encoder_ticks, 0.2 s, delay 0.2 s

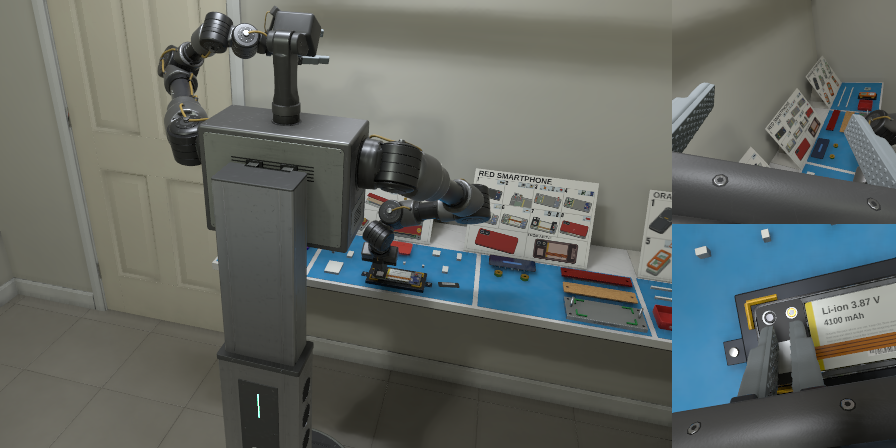R joints 56 32 -104 112 -51 -68 -30, 439 -178 37, 52 1 -85, 2 -100 0, 12. L joints 104 35 -38 137 -64 -14 -62, 404 29 735, 46 -88 -7, -81 -39 -43, 110. Torso joints 863. Base. Camera -1124 -441 1033, 85 23 -47, 28 -96 3
2689,2410,865,3327,1472,1278,1707,12,3229,2441,1613,3611,1315,1889,1341,110,863,0,0,2048

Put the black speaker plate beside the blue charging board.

2746,2387,925,3351,1132,1379,2094,0,3231,2440,1613,3607,1315,1890,1339,110,862,0,0,2048
